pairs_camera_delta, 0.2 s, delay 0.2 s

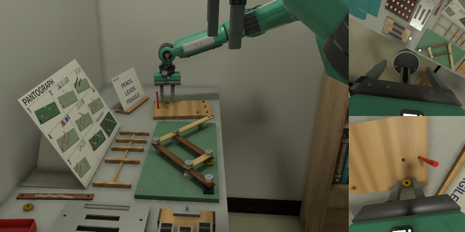R -31 -74 1542, 0 91 42, -100 4 -8, 33. L 91 -150 655, 1 92 40, -21 -39 90, 110. Base. Camera 1361, 0 -92 -40

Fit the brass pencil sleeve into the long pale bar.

R: position x=+0 y=+0 z=+0 grip=-33 | base forward=+0 left=+0 turn_left=+0.0
